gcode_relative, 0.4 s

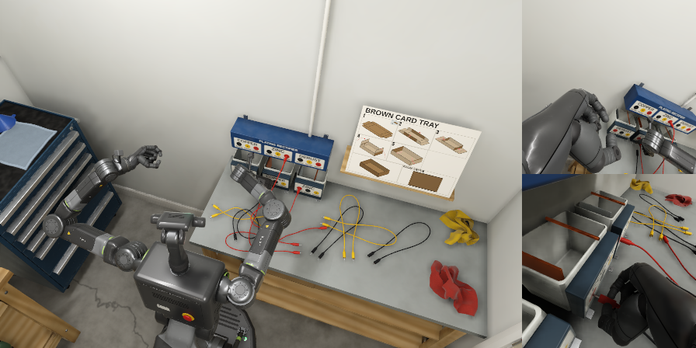R 659 -109 40, 40 8 -92, 4 -100 -7, 1, tips 19 35 107, 18 57 108, 6 45 62, -10 43 56, -22 42 51. L 429 261 372, 31 -85 -42, -94 -34 0, 10, tips 17 -29 107, 18 -65 108, 6 -43 74, -10 -40 66, -21 -39 60. Base. Camera -362 -449 1602, 56 20 -81, 32 -95 -1

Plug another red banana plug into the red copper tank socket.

T1 G91 G1 X2.2 Y-0.3 Z0.1 A0.0 B0.0 C0.0 S0.0
T1 M100 (thumb) 0.2 1.5 -1.6
T1 M100 (index) 0.9 -1.6 -1.9
T2 G91 G1 X0.0 Y0.0 Z0.0 A0.0 B0.0 C0.0 S9.7
